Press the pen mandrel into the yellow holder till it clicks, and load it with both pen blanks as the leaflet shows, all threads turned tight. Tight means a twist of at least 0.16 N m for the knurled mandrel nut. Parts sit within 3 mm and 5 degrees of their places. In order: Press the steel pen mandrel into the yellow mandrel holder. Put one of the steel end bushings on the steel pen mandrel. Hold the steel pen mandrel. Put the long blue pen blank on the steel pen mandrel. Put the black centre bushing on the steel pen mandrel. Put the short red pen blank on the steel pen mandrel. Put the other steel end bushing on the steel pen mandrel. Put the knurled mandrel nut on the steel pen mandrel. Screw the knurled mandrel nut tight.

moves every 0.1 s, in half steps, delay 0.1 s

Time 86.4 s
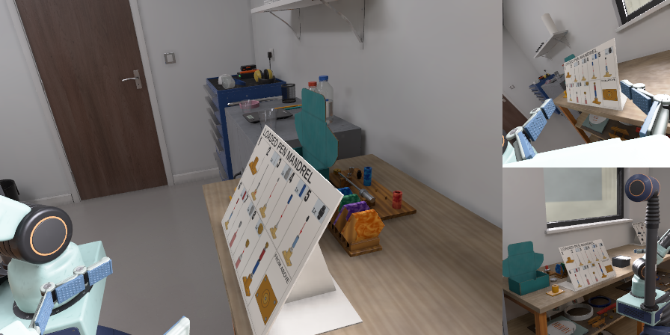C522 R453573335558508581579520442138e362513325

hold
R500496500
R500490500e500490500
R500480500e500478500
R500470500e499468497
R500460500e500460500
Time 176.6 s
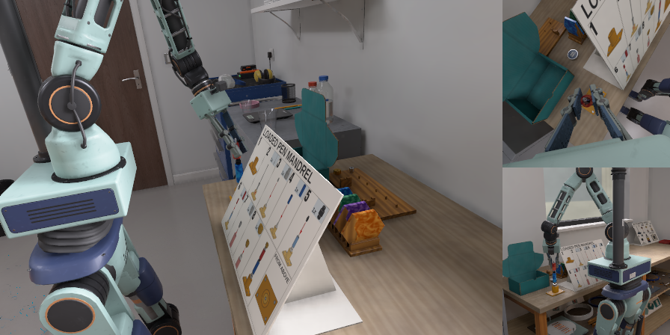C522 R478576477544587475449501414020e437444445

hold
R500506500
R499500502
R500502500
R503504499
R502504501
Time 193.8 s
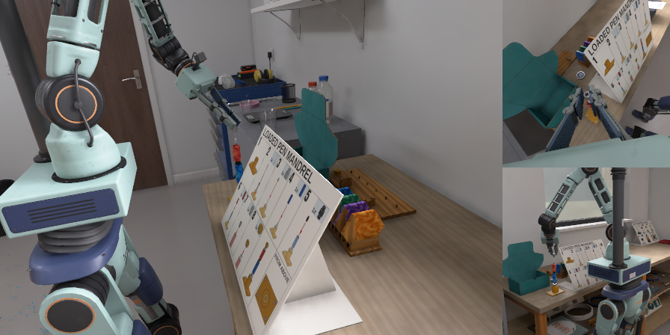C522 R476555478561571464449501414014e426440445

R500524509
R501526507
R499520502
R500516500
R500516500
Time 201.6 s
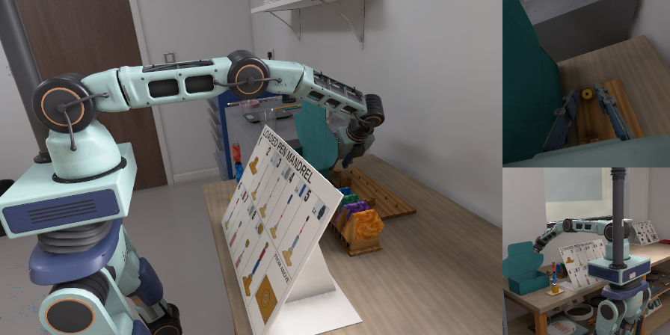C522 R557610507487578562598500519039e489521439

R499510506
R501504503
hold
hold
R500500500500500500461
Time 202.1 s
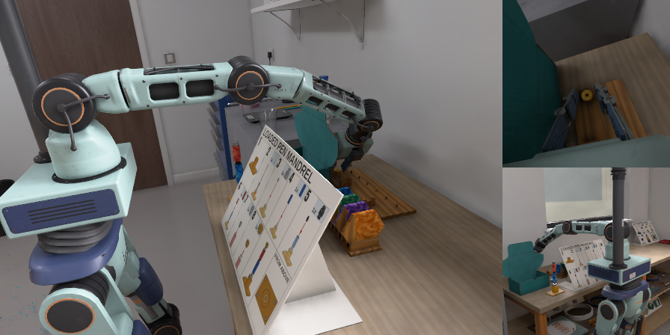C522 R557612508488578562598500519039e489524440

hold
hold
hold
hold
hold
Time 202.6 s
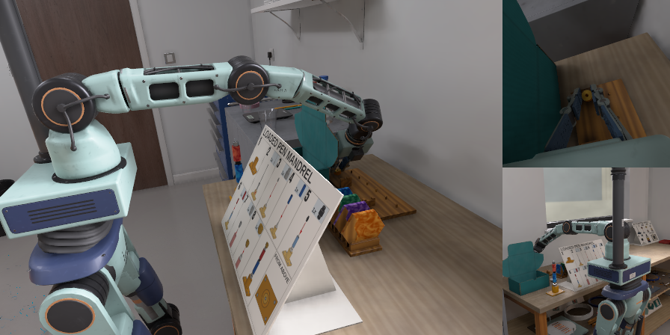C522 R557612508488578562598500519022e489524440

R500496500
R501478498
R503456495
R511438479
R521426464502498501500
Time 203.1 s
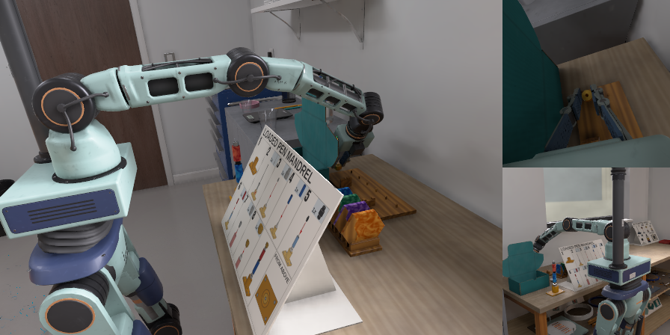C522 R557606508488578562598500519022e489519440

R527420453
R528418447502498501500
R528414447504498500500
R528414447504496500500
R520414445
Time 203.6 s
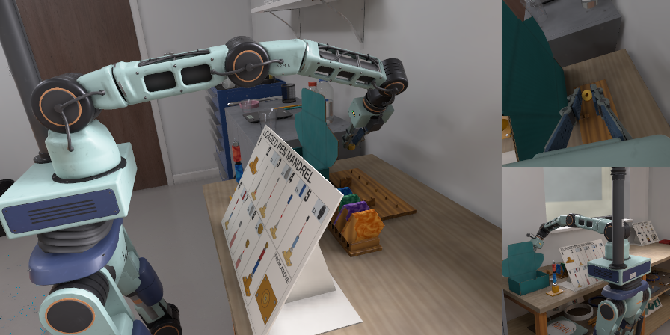C522 R565583494487576564598499520022e490513433

R508418443503498499500
R492416443
R475424444501498498500
R461432445497498496500
R448434445498498495500
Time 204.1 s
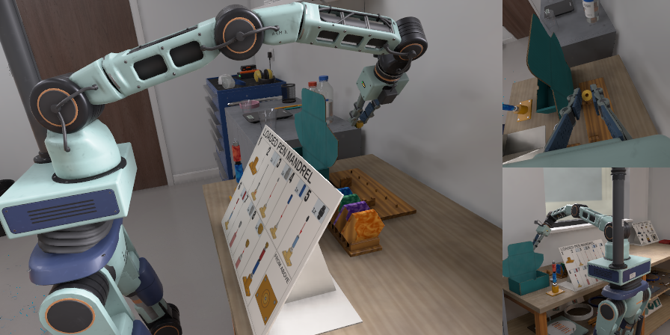C522 R564562479487575565598497522022e488499424

R431440450497498496500
R421446458497498496500
R409458470
R402468480497496501500
R399480494
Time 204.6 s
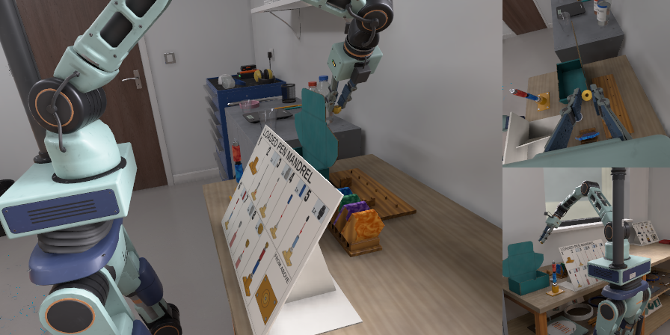C522 R543548467491577564597493522022e470465415

R397490506
R395498514
R396504517498496504500
R397508520
R401514524500498504500
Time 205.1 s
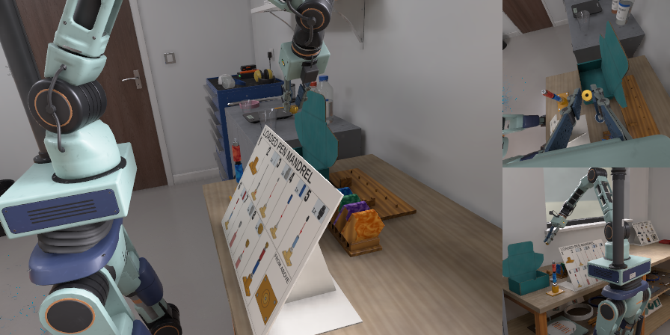C522 R515546470489577563597494524022e450447415

R401518529499500506500
R404522531497500505500
R408526533497500505500
R418526531497502505500
R437522525
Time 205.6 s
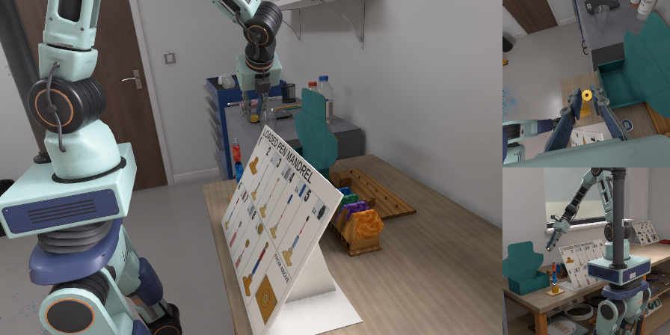C522 R489552478487577562597498523022e436440418

R459514517498500504500
R476508507
R486504504
hold
hold
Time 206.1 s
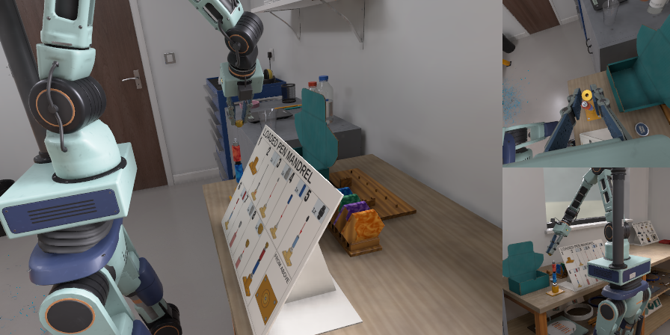C522 R480555481485578561597500523022e431438419

hold
R500500500
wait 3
R491512491502502501500
R484526483504502502500
R484530483
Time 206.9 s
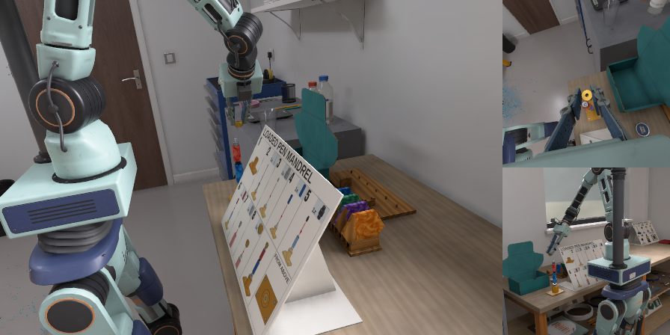C522 R479556481485578561597501523022e432438419

R489526487
R494524494499500502500
R498520499
R500512500
hold
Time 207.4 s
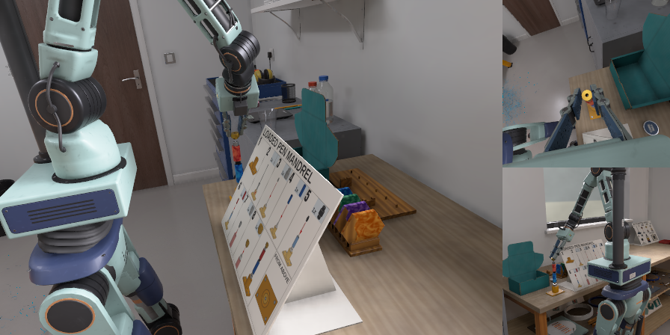C522 R476563478485577562597502522022e436440418

hold
hold
R503500499500500500515
hold
hold
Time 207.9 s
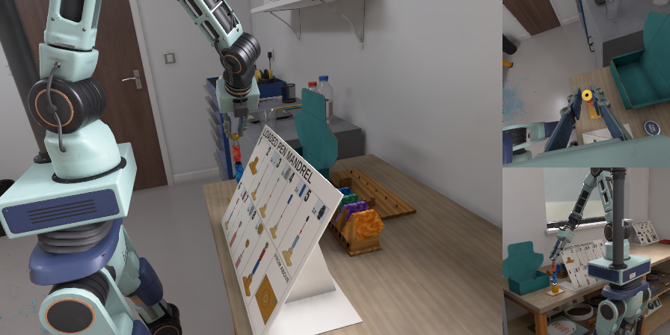C522 R477563478484577562597502522025e437440418

hold
hold
hold
R499500502495500497500
R497502501487500495500
R497504501478500495500
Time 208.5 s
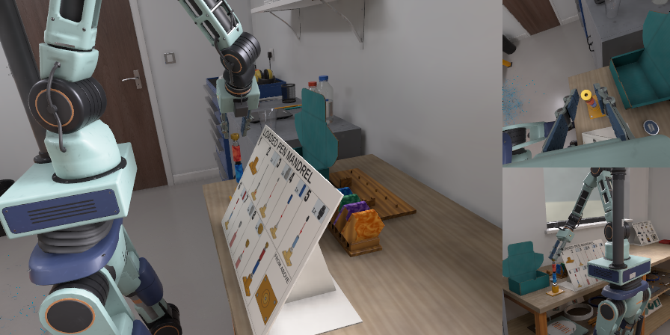C522 R477564478485578561598501522037e436440418

R497504501469500495500
R497504501464498492500
R497504501462498491500
R497504501464500492500
R500504500464500490500
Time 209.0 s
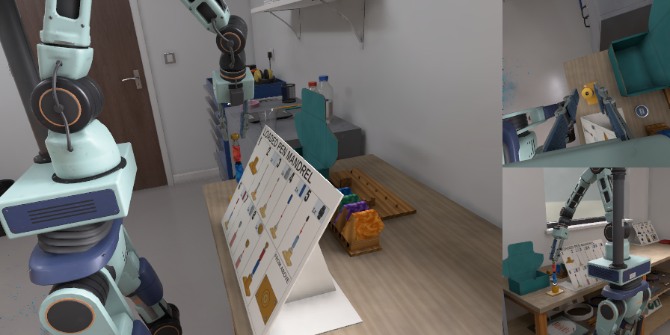C522 R476564478490593537597501523038e428437425

R498504499464500490500
R500502500466500491500
R500502500472500494500
R500502500478502495500
R500502500487502495500
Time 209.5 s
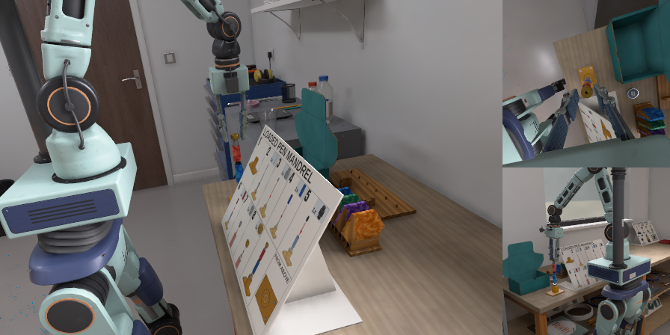C522 R476565478498600507597500523038e426437432

hold
R498500499498500499500
hold
R500500500
hold
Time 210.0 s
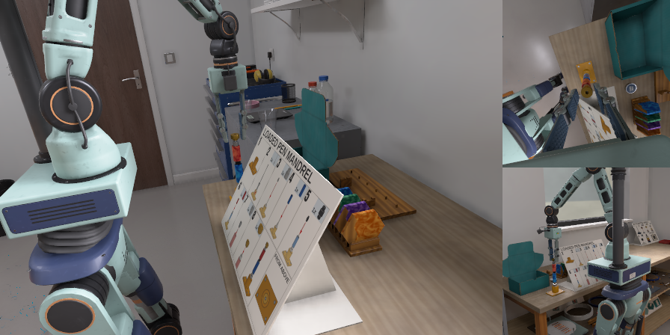C522 R476565478500600501598499522038e426438434

hold
hold
R501500503497498501500
R502500505497492501500
R502500505500456500500
R502500501500418500500
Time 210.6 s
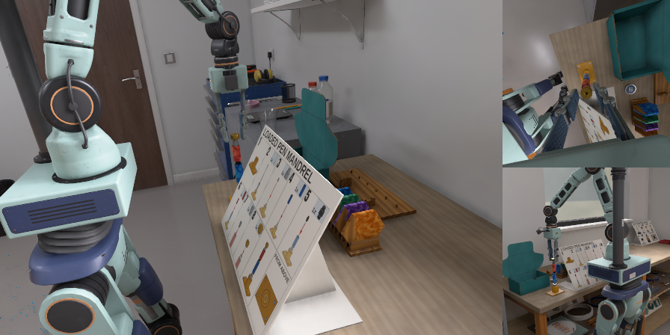C522 R477565479500600499596500529038e426438435

R501500498500402500500
R500500500500396500500
R500500500500398500500
R500500500502398501500
R500500500502398501500
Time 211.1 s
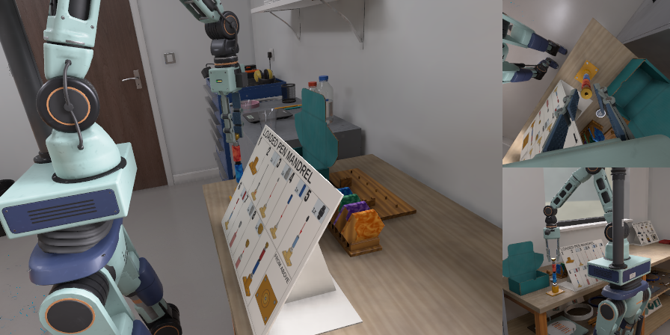C522 R477565479500600499533501594037e428438433

R500500500500398500500
R500500500500398500500
R500500500500398500500
R501500498501396498500
R500500500501396498500
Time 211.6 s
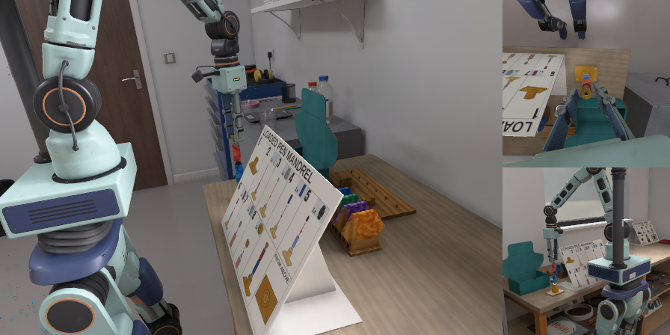C522 R477565479500600500442500581037e430438430

R500500500500396500500
R500500500500398500500
R501500498500398500500e517502482
R498500499500398500500
R500500500500398500500
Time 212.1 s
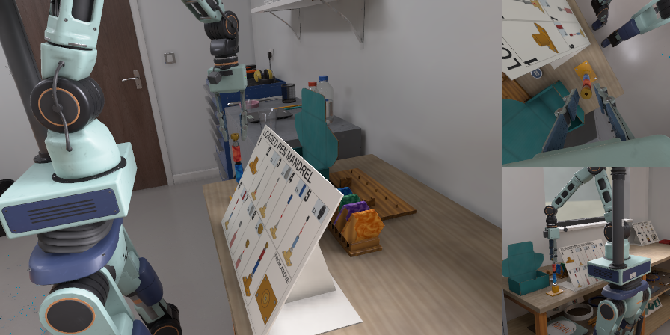C522 R477565479501600500400501497038e433439427

R500500500500398500500
R500500500500398500500
R500500500500400500500
R502500501502398501500
R501500498502398501500
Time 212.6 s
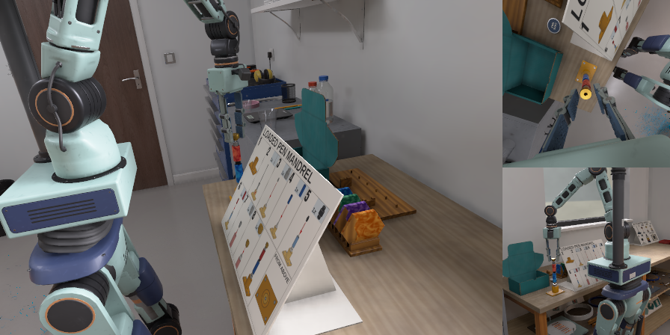C522 R477565479500600500446500416037e438440422

R501500498500400500500
R500500500501406498500
R500500500500440500500
R498500499500478500500
hold
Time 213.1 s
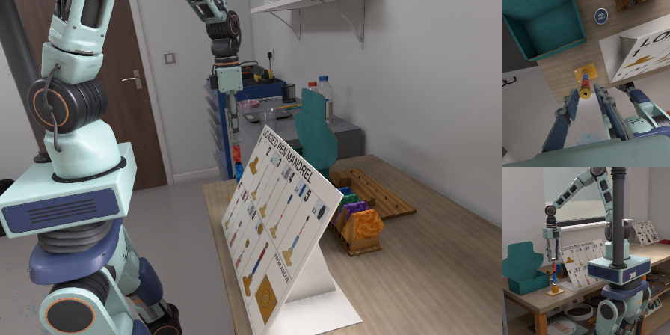C522 R477565479499600500518500402037e443443417

hold
R500500500500500500462
hold
hold
hold
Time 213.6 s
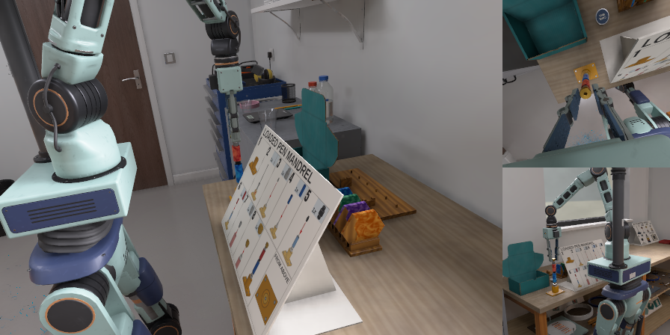C522 R477565479500600500518500402025e443443417

R501500498
hold
R501500498500508500500
R501500498500546500500
R501500498500586500500
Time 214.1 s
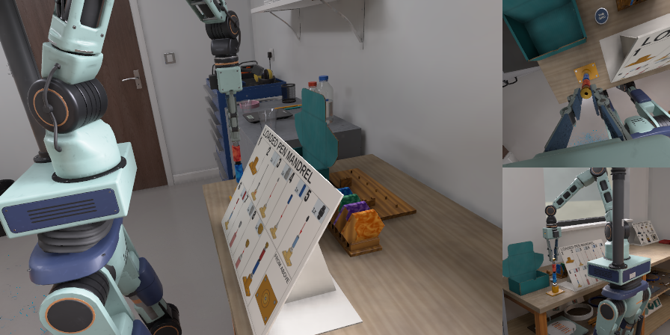C522 R477565479500600501511501401022e443443417

R501500498499602502500
R501500498499606502500
R501500498500610500500
R501500498498608499500
R501500498497608501500
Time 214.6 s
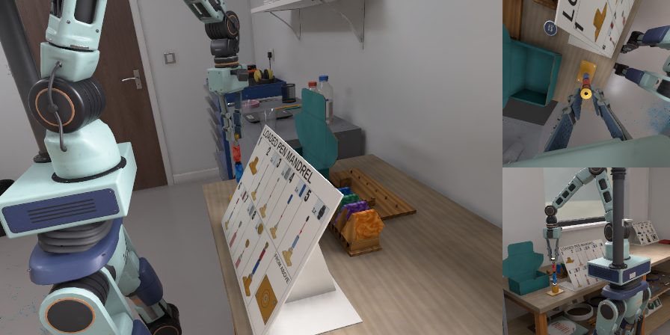C522 R477565479500600501424501435022e437440423

R501500498499606502500
R501500498499608502500
R501500498499608502500
R499500497499608502500
R499500497499608502500
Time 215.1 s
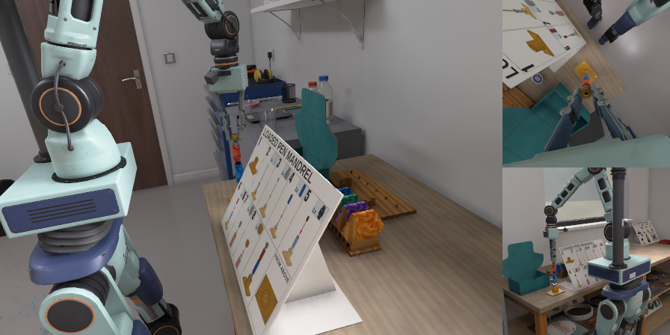C522 R477565479501600501404500530022e432439428

R499500497499608502500
R499500497499608502500
R498500499499606502500
R498500499499608502500
R498500499499608502500
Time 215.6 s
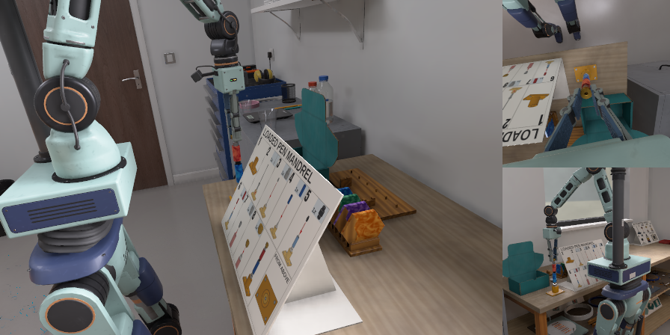C522 R477565479501600500464500593022e429438431

R498500499499606502500
R498500499499604502500
R498500499499608502500e500502504
R500500500499608502500
R500500500499606502500
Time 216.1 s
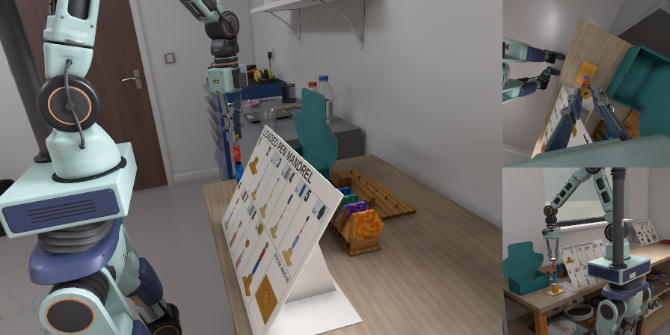C522 R477565479501600500569500573022e427438434

R500500500499606502500
R500500500499606502500
R500500500499606502500
R500500500499598502500
R500500500499564502500
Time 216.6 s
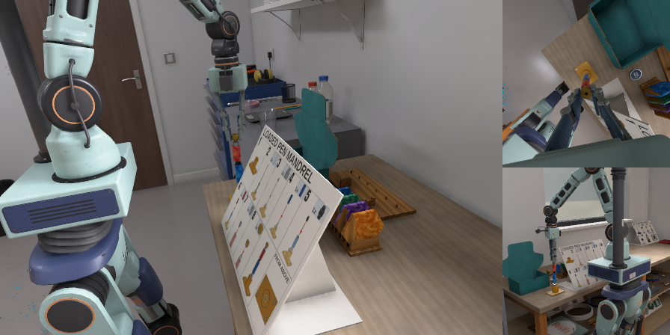C522 R477565479500600500598500482022e426438436

hold
hold
hold
R500500500500500500510
hold
hold
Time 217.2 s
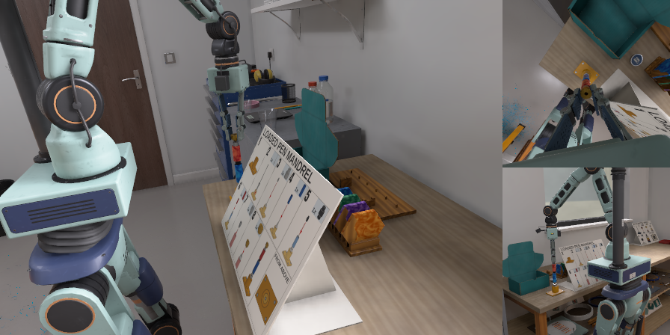C522 R477565479500600500593500464022e425438437

hold
R500500500500476500500
R500500500500432500500
R500500500500400500500
R500500500500388500500
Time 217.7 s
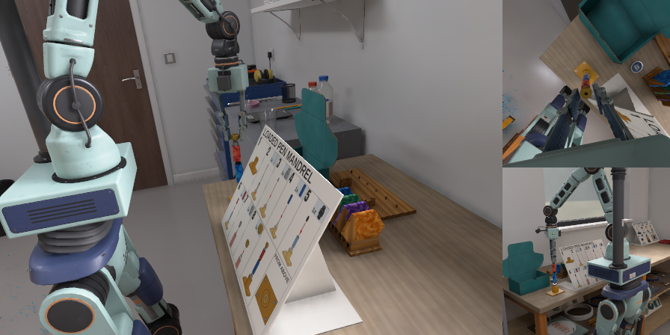C522 R477565479500600499599500486032e426438436

R500500500502390501500
R500500500502390501500
R500500500500392500500
R500500500500392500500
R500500500500388500500
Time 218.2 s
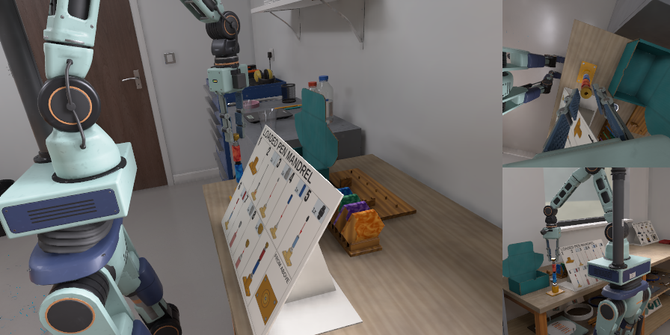C522 R477565479500600500562500579032e428438434

R500500500500390500500
R498500499501390498500
R501500498500388500500
R501500498500388500500
R500500500502388501500e515502481
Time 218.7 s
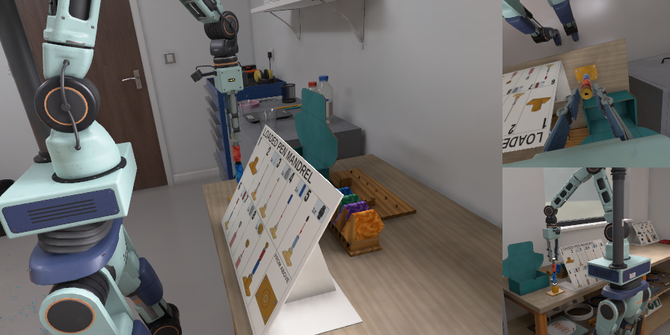C522 R477565479501600500463501593032e429438431

R500500500502390501500
R501500498500390500500
R499500502500388500500
R499500502501392498500
R500500500501388498500
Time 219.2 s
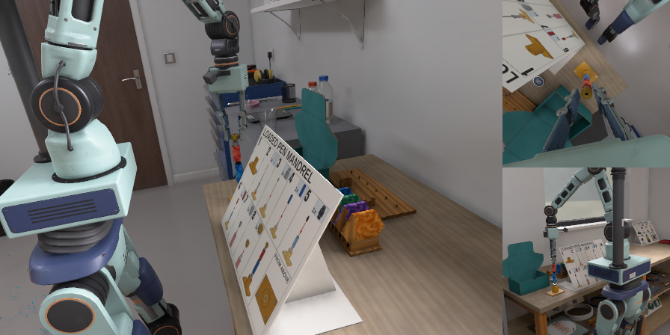C522 R477565479500600500401500514032e433439427

R501500498500388500500
R501500498500390500500
R500500500500388500500
R500500500500390500500e525510475
R500500500500388500500
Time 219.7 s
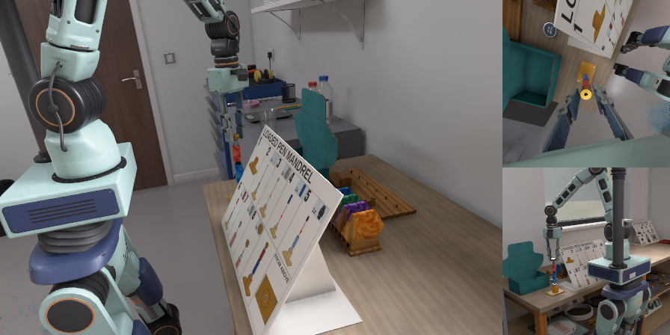C522 R477565479500600500430500428032e437440423

R500500500502390501500
R500500500502392501500
R500500500500414500500
R500500500500460500500
R500500500
